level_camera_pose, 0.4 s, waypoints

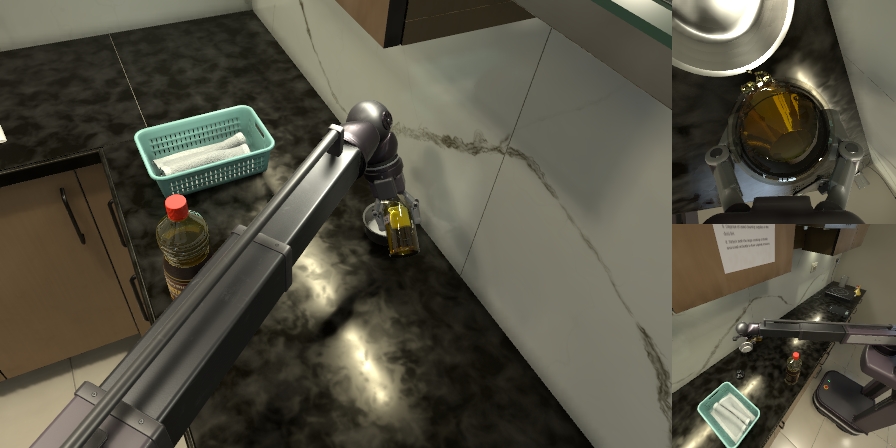R 154 712 665, 36 88 -32, 92 -39 -2, 52. Camera 805, 4 74 68, 100 -5 0
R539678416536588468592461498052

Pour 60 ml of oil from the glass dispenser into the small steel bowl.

R539676416538583458591460502042
